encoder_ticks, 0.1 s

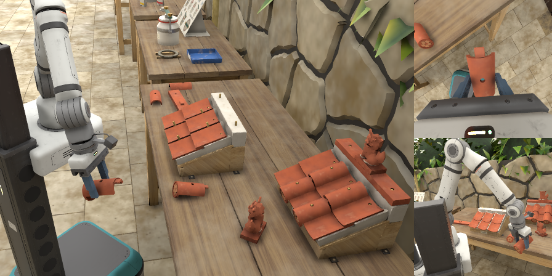R joints 119 21 123 20 29 -65, -133 -420 192, 8 -21 -98, -94 -33 0, 55. Torso joints 556. Base. Camera -667 -1118 880, 71 47 -53, 58 -82 4
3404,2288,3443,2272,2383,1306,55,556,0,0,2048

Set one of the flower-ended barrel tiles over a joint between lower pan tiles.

3402,2287,3443,2271,2383,1309,46,556,0,1,2059
